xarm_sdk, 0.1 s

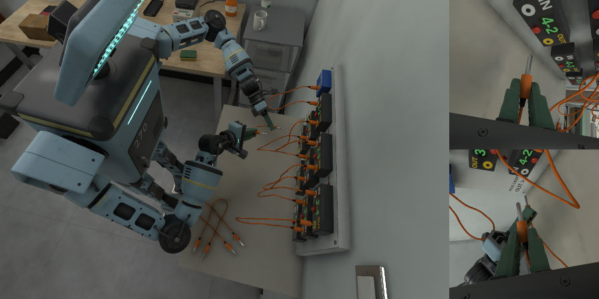R 459 115 172, 62 66 -42, 0 -54 -84, 12. L 537 210 100, 64 -59 -50, -1 -65 76, 12. Base. Camera 449 -366 896, -10 46 -88, 98 22 0
right.set_servo_cartesian([458.6, 115.4, 172.5, -116.4, -19.8, -33.9])
right.set_gripper_position(95)
left.set_servo_cartesian([537.3, 209.8, 99.5, 123.1, -24.9, 32.3])
left.set_gripper_position(96)
base.move(0.0, 0.0, 0.0)

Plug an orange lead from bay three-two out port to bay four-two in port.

right.set_servo_cartesian([458.2, 115.6, 172.7, -116.4, -19.8, -33.9])
right.set_gripper_position(0)
left.set_servo_cartesian([555.3, 203.7, 93.6, 123.2, -24.9, 32.5])
left.set_gripper_position(5)
